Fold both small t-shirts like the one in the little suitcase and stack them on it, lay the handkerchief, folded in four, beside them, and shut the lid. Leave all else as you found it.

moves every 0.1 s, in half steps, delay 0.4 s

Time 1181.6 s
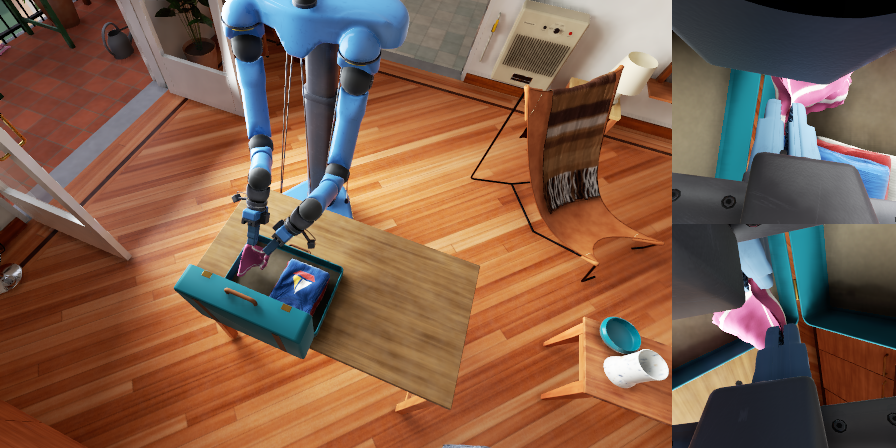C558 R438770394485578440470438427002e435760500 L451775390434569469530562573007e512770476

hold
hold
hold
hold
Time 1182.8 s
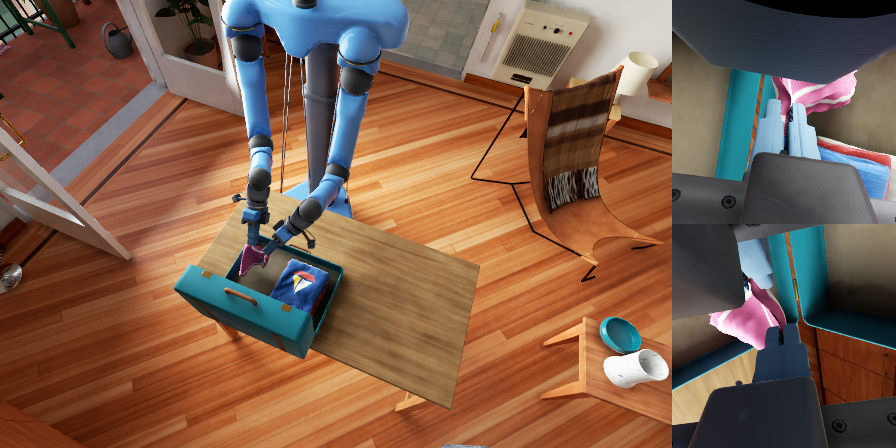C558 R438770394485578440470438427002e435760500 L451776390434569469530562573007e512770476

hold
hold
hold
hold
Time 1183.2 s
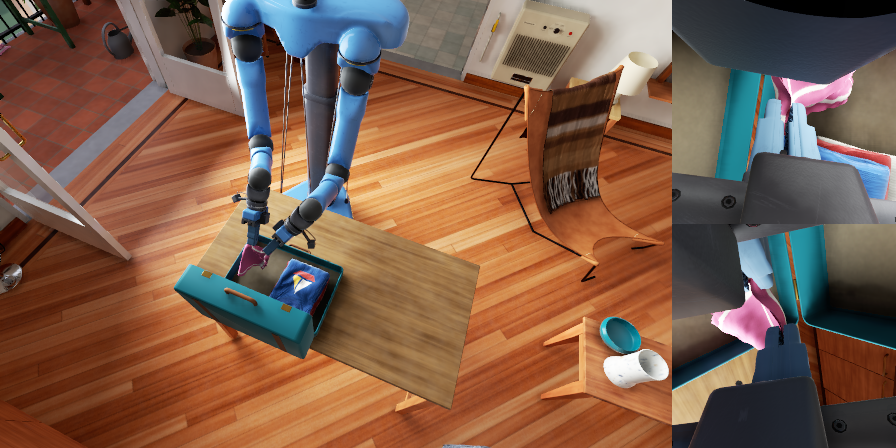C558 R438770394485578440470438427002e435760500 L451776390434569469530562573007e512770476

hold
hold
hold
hold
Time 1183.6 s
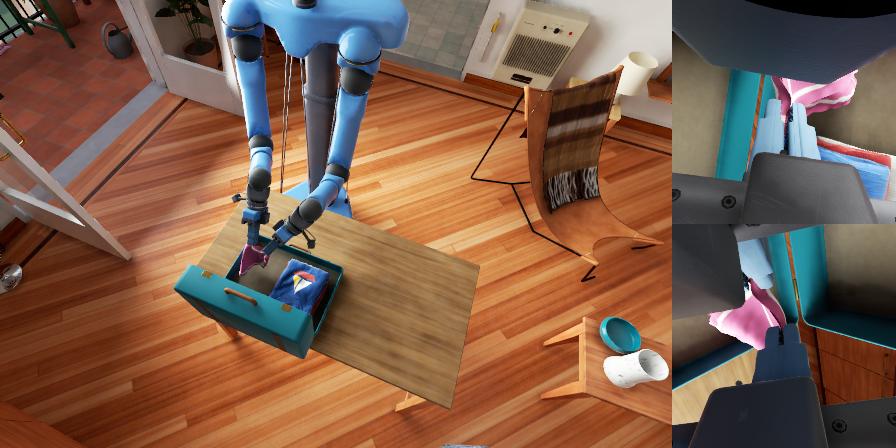C558 R438770394485578440470438427002e435760500 L451776390434569469530562573007e512770476

hold
hold
hold
L500500500500500500513
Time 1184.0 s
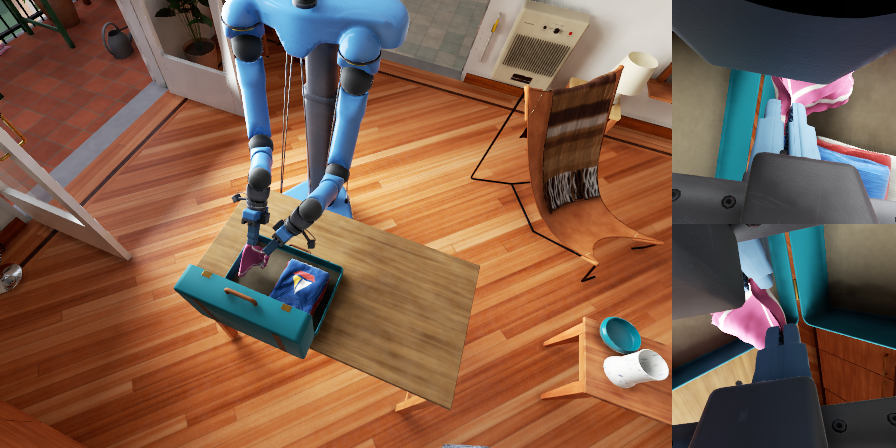C558 R438770394485578440470438427002e435760500 L451776390434569469530562573007e512770476

hold
hold
hold
hold
hold
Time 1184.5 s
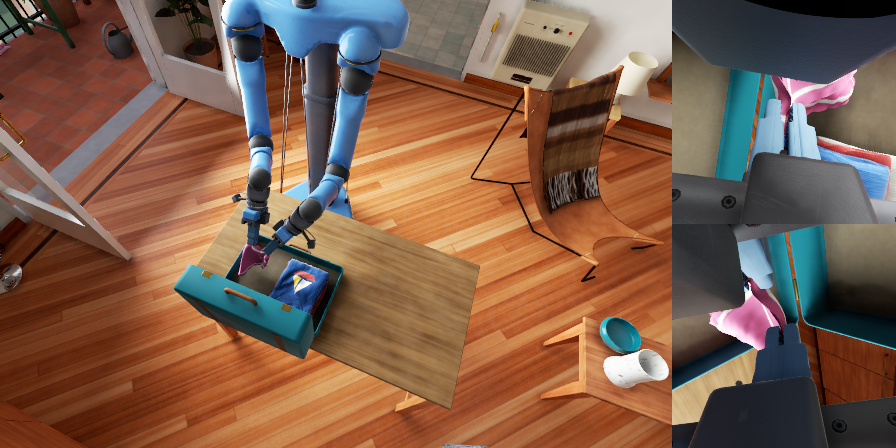C558 R438770394485578440470438427002e435760500 L451776390434569469530562573007e512770476

L502498501500500500520
L502498504
L503500505500500500516
hold
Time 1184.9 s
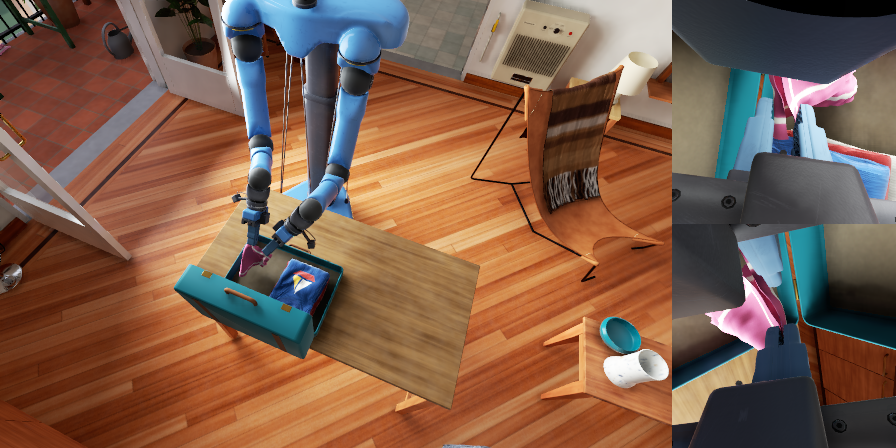C558 R438770394485578440470438427002e435760500 L451776390434569469530562573020e512770476

L502502504
hold
hold
hold
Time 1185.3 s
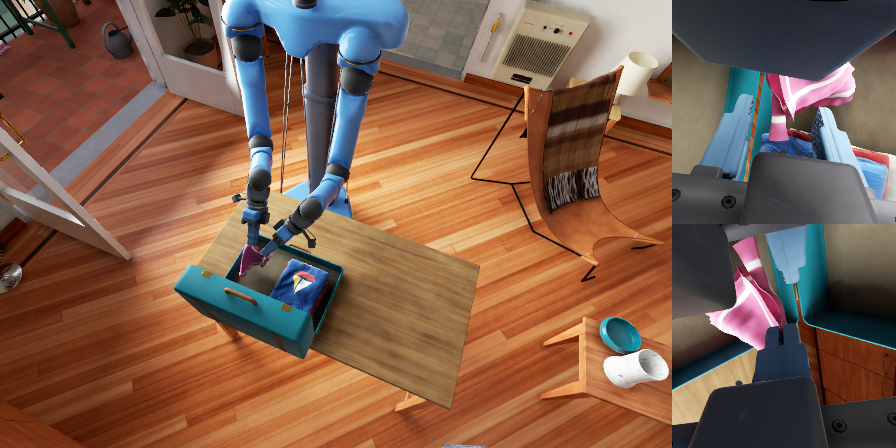C558 R438770394485578440470438427002e435760500 L451776390434569469530562573050e512770477

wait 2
L491506495500500500496
L482514493500500500490
L478516492
L481514492
L488508495
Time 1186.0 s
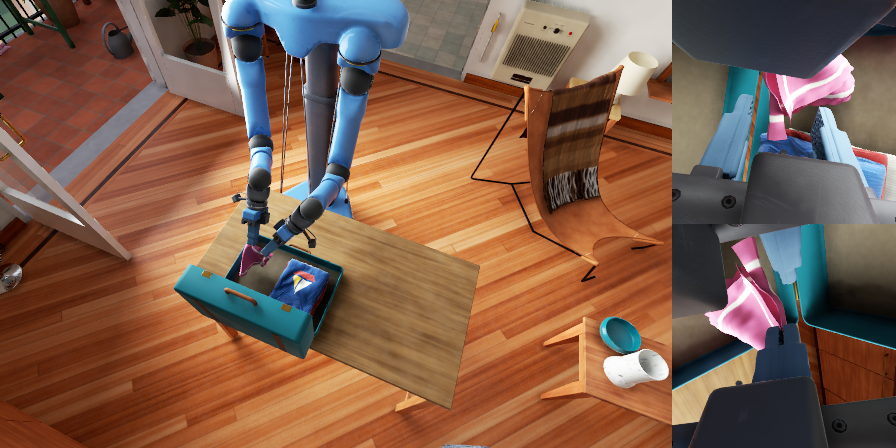C558 R438770394485578440470438427002e435760500 L451776391434569469530562573050e512771477

L497502500
hold
L502500501500500500490
L500500500
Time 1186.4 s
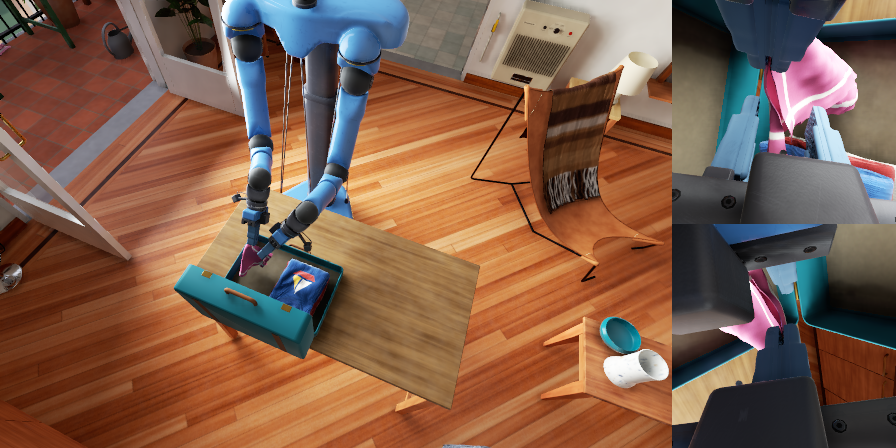C558 R438770394485578440470438427002e435760500 L447779389434569469530562573040e511770476

hold
L500498500
hold
hold
hold
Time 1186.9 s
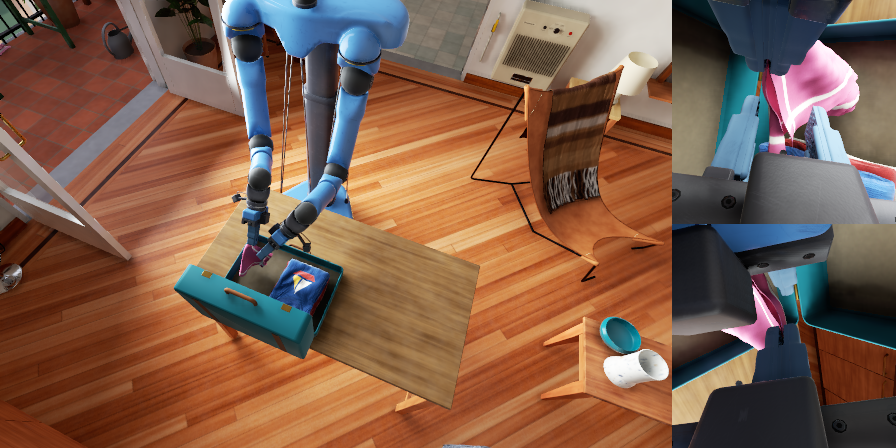C558 R438770394485578440470438427002e435760500 L447780389434569469530562573040e510770476

hold
hold
hold
L500500500500500500490
hold
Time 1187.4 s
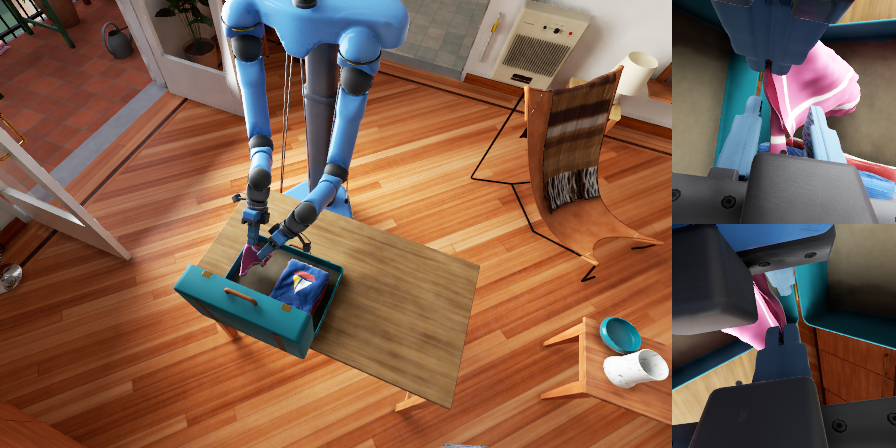C558 R438770394485578440470438427002e435760500 L447780389434569469530562573031e510770476

hold
hold
hold
hold
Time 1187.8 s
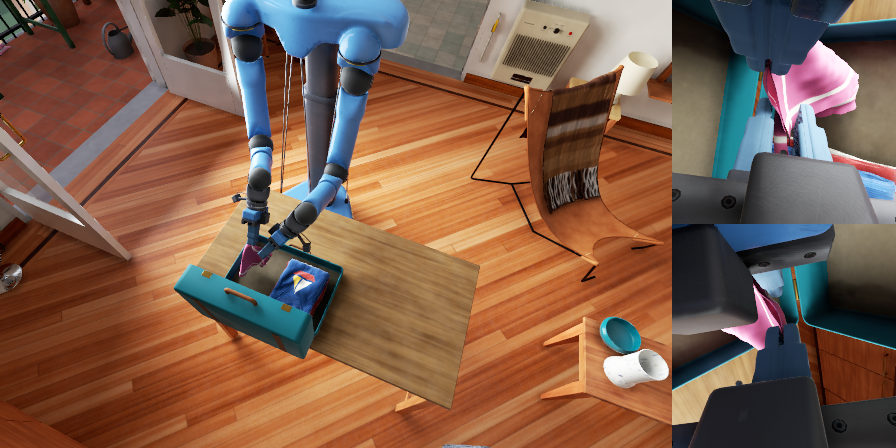C558 R438770394485578440470438427002e435760500 L447780388434569469530562573020e510770476

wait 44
L499498502500500500490
L499498502500500500490
L500500500500500500490
hold
hold
L502498501500500500503
L502498501500500500495
L500500500500500500495
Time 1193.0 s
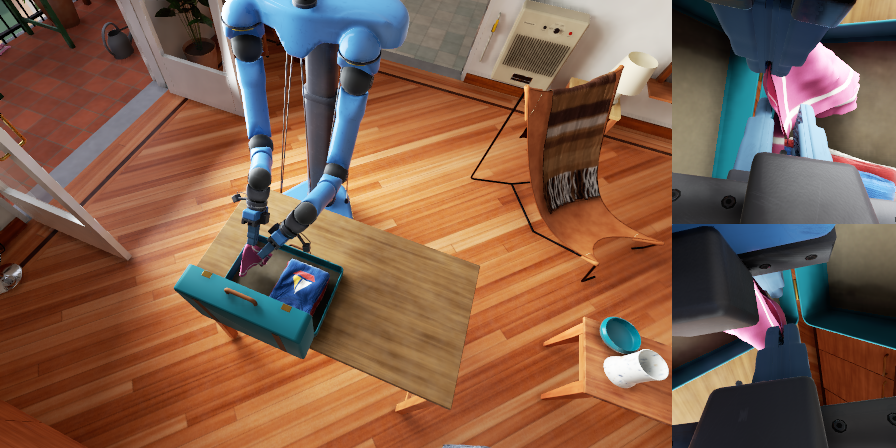C558 R438770394485578440470438427002e435760500 L446780389434569469530562573016e510770476

L500500500500500500493
L499498502500500500493
L499498502500500500493
L500500500500500500495
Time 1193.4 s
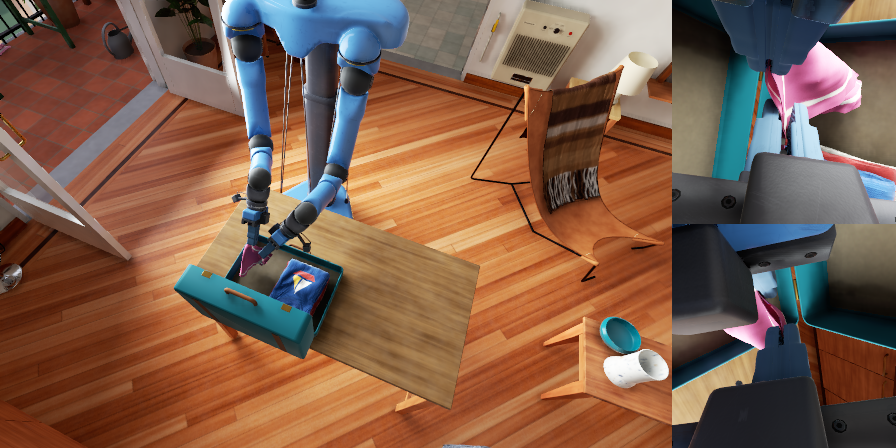C558 R438770394485578440470438427002e435760500 L447780389434569469530562573013e511770476

hold
hold
hold
hold
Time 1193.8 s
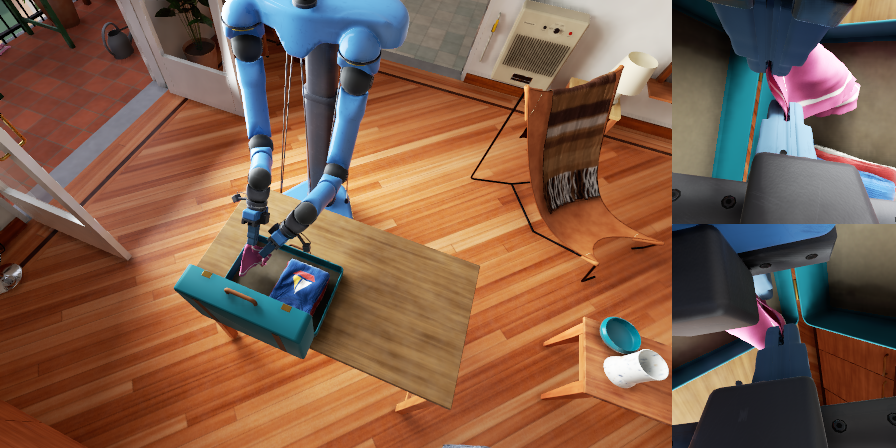C558 R438770394485578440470438427002e435760500 L447780389434569469530562573003e510770476

hold
hold
hold
hold
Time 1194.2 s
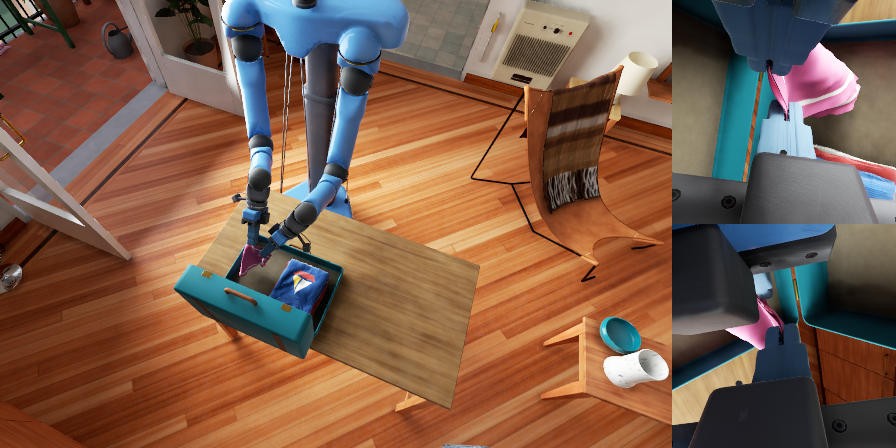C558 R438770394485578440470438427002e435760500 L447780388434569469530562573002e510770476

hold
hold
hold
R493500496500498497500 L495494496498498496500
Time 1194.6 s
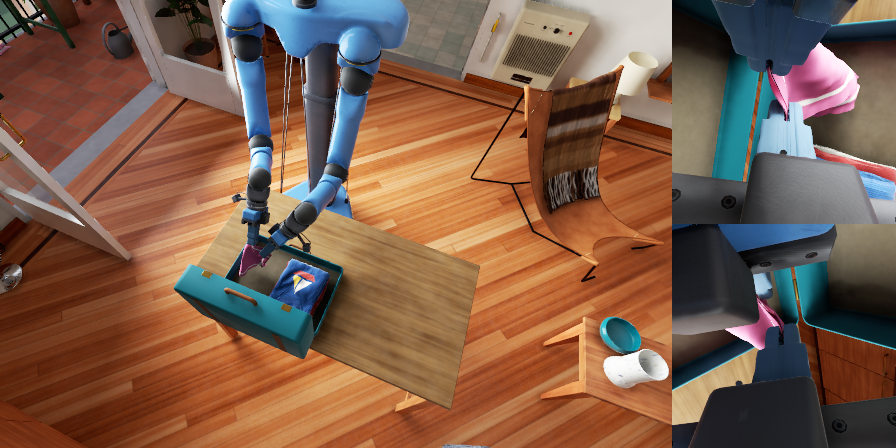C558 R438770394485578440470438427002e435760500 L447780388434569469530562573002e510770476

R486502491498494493500 L492490491496494492500
R483502489495492490500 L492488488496492489500
R483502489495492490500 L492488488496492489500
R483502489495492490500 L491488489496492492500
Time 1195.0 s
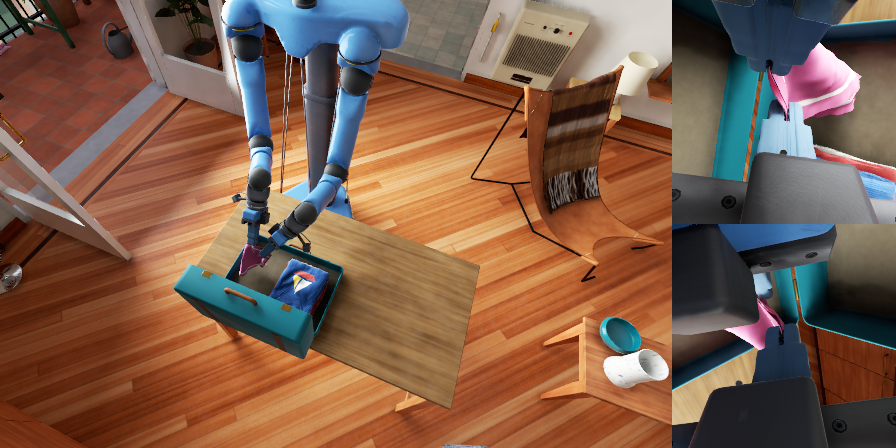C558 R438770394485578440470438427002e435760500 L447780388435569468530561573002e510770476

R485502490495492490500 L492488491496492492500
R485502490498492490500 L493488489495492490500
R485502490498492490500 L492486488495492490500
R485502490496492492500 L492488488496492492500
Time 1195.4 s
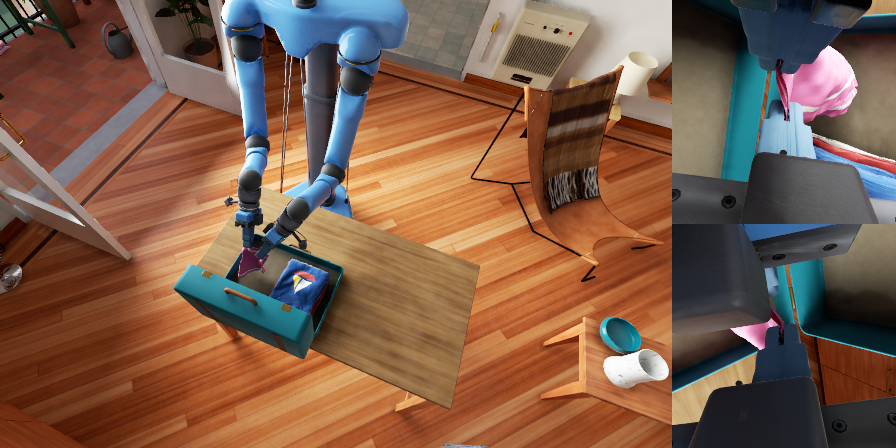C558 R434771391494577437470438427002e431760500 L444777386442573463530561573002e507768474

R485502490495492490500 L492488491498492490500
R485502490495492490500 L493486489496492489500
R484502491496492492500 L493486489495492490500
R488502495
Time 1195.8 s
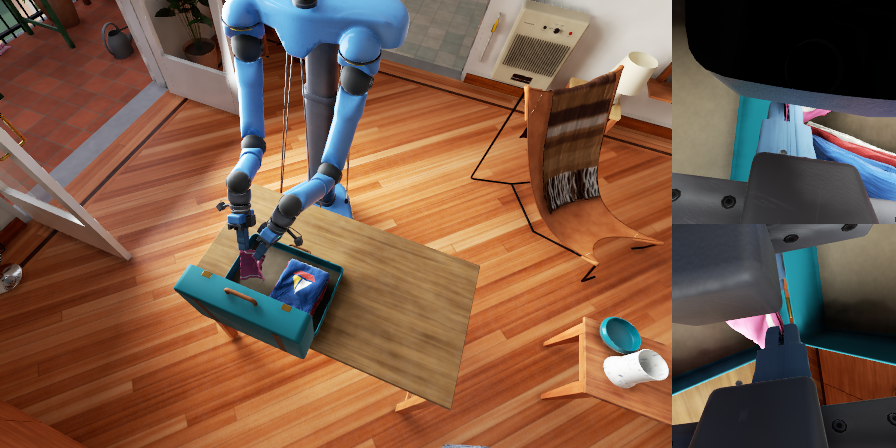C558 R431771389504576435470439427002e427760500 L443774383450575457530562573002e504767473

hold
hold
hold
hold
